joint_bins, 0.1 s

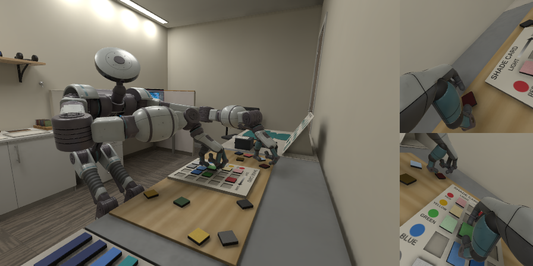R joints 118 30 -84 102 -130 77 -113, 814 24 36, 0 0 -100, 99 13 0, 19, tips 24 31 133, 25 85 135, 9 55 79. L joints 115 41 -76 70 73 -58 12, 989 266 31, 0 0 -100, -95 30 0, 27, tips 24 -25 134, 25 -91 135, 9 -55 92. Torso joints 284. Base. Camera 1230 -721 368, -54 82 -19, 83 55 3

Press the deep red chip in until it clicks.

128 128 128 128 127 128 128 8 128 128 128 128 128 128 128 128 128 128 128 128 127 128 128 128 59 128 128 128 128 128 128 128 128 128 128 128 128 128
